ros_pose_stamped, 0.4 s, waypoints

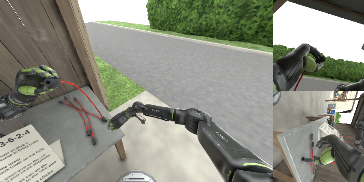R 427 161 106, 38 66 -65, -86 51 1, 34, tips 15 23 124, 24 71 125, 6 71 125, -10 40 66, -21 39 60. L 338 266 509, -8 -100 2, -51 2 -86, 14, tips 15 -32 124, 24 -61 125, 7 -61 125, -10 -43 56, -22 -42 51. Base. Head 0 41. Camera 106 3 676, 75 0 -66, 0 -100 0
right_pose: {position: {x: 0.4274, y: 0.1613, z: 0.1059}, orientation: {x: -0.450, y: 0.789, z: 0.213, w: 0.361}}
right_gripper: {position: 0.0335}
right_thumb: {thumb_x: 0.0153, thumb_y: 0.0226, thumb_z: 0.1243}
right_index: {index_x: 0.0239, index_y: 0.0712, index_z: 0.1250}
right_middle: {middle_x: 0.0061, middle_y: 0.0710, middle_z: 0.1254}
right_ring: {ring_x: -0.0097, ring_y: 0.0403, ring_z: 0.0657}
right_little: {little_x: -0.0213, little_y: 0.0391, little_z: 0.0597}
left_pose: {position: {x: 0.3380, y: 0.2660, z: 0.5090}, orientation: {x: 0.157, y: -0.681, z: 0.683, w: 0.214}}
left_gripper: {position: 0.0142}
left_thumb: {thumb_x: 0.0151, thumb_y: -0.0320, thumb_z: 0.1241}
left_index: {index_x: 0.0240, index_y: -0.0613, index_z: 0.1252}
left_middle: {middle_x: 0.0066, middle_y: -0.0612, middle_z: 0.1250}
left_ring: {ring_x: -0.0103, ring_y: -0.0429, ring_z: 0.0557}
left_little: {little_x: -0.0217, little_y: -0.0417, little_z: 0.0510}
base: {forward: 0.0000, left: 0.0000, turn_left: 0.000}
head: {pan: 0.000, tilt: 0.720}

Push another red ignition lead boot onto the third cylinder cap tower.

right_pose: {position: {x: 0.4275, y: 0.1611, z: 0.1061}, orientation: {x: -0.449, y: 0.789, z: 0.213, w: 0.361}}
right_gripper: {position: 0.0338}
right_thumb: {thumb_x: 0.0154, thumb_y: 0.0226, thumb_z: 0.1243}
right_index: {index_x: 0.0239, index_y: 0.0712, index_z: 0.1249}
right_middle: {middle_x: 0.0061, middle_y: 0.0709, middle_z: 0.1252}
right_ring: {ring_x: -0.0097, ring_y: 0.0404, ring_z: 0.0651}
right_little: {little_x: -0.0205, little_y: 0.0387, little_z: 0.0598}
left_pose: {position: {x: 0.3382, y: 0.2657, z: 0.4871}, orientation: {x: 0.156, y: -0.682, z: 0.681, w: 0.214}}
left_gripper: {position: 0.0000}
left_thumb: {thumb_x: 0.0160, thumb_y: -0.0517, thumb_z: 0.1173}
left_index: {index_x: 0.0223, index_y: -0.0511, index_z: 0.1218}
left_middle: {middle_x: 0.0060, middle_y: -0.0532, middle_z: 0.1218}
left_ring: {ring_x: -0.0105, ring_y: -0.0428, ring_z: 0.0556}
left_little: {little_x: -0.0210, little_y: -0.0408, little_z: 0.0519}
base: {forward: 0.0001, left: -0.0002, turn_left: 0.000}
